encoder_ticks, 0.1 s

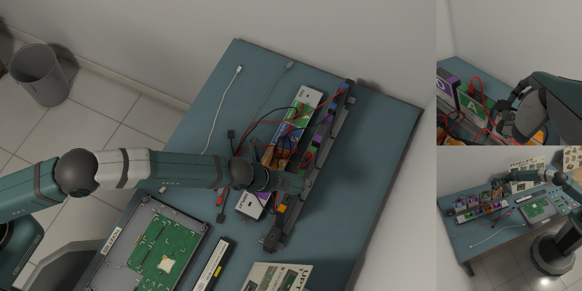R joints 55 61 58 18 39, 546 -624 179, 43 5 -90, 10 -100 -1, 9, tips 18 30 107, 19 62 109, 6 45 62. Torso joints 683. Base. Camera 38 -762 1431, 37 26 -89, 45 -89 -7
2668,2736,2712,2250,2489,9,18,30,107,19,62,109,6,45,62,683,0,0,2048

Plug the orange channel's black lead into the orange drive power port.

2659,2782,2669,2216,2548,0,19,42,102,21,49,102,6,45,62,683,0,0,2048
